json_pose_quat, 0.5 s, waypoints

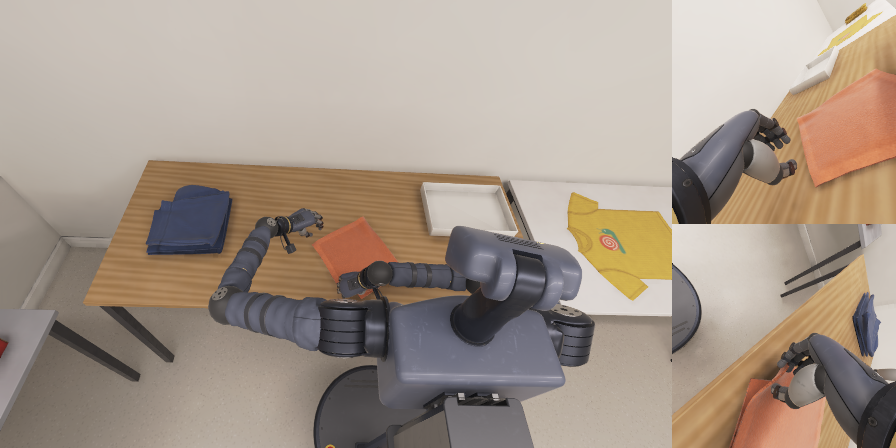R 347 149 67, 38 -23 -89, -16 93 -32, 26, tips 15 26 124, 21 67 126, 4 68 125, -12 68 121, -27 69 109. L 562 298 114, 25 -34 -91, -53 73 -42, 26, tips 15 -26 124, 21 -67 125, 4 -67 125, -12 -68 121, -27 -70 109. Base. Camera -177 284 1152, 60 -5 -80, 1 -100 7
{"right": {"position": [0.347, 0.149, 0.067], "rotation": [0.182, -0.112, 0.966, -0.142], "gripper": 0.026, "thumb": [0.015, 0.026, 0.124], "index": [0.021, 0.067, 0.126], "middle": [0.004, 0.068, 0.125], "ring": [-0.012, 0.068, 0.121], "little": [-0.027, 0.069, 0.109]}, "left": {"position": [0.562, 0.298, 0.114], "rotation": [0.069, -0.302, 0.928, -0.205], "gripper": 0.026, "thumb": [0.015, -0.026, 0.124], "index": [0.021, -0.067, 0.125], "middle": [0.004, -0.067, 0.125], "ring": [-0.012, -0.068, 0.121], "little": [-0.027, -0.070, 0.109]}, "base": [0.000, 0.000, 0.000]}

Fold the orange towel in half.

{"right": {"gripper": 0.033, "thumb": [0.015, 0.027, 0.124], "index": [0.021, 0.093, 0.125], "middle": [0.004, 0.057, 0.125], "little": [-0.028, 0.069, 0.109]}, "left": {"thumb": [0.015, -0.026, 0.125], "index": [0.021, -0.068, 0.125], "ring": [-0.013, -0.067, 0.122]}}
